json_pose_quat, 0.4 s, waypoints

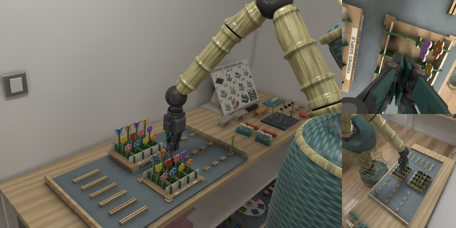R 680 -217 145, 1 0 -100, -99 17 -1, 2. Base. Camera 53 749 833, 50 -75 -42, -82 -57 5
{"arm": {"position": [0.680, -0.217, 0.145], "rotation": [0.002, -0.645, 0.764, -0.002], "gripper": 0.002}, "base": [0.000, 0.000, 0.000]}

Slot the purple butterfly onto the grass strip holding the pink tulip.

{"arm": {"position": [0.680, -0.217, 0.141], "gripper": 0.000}}
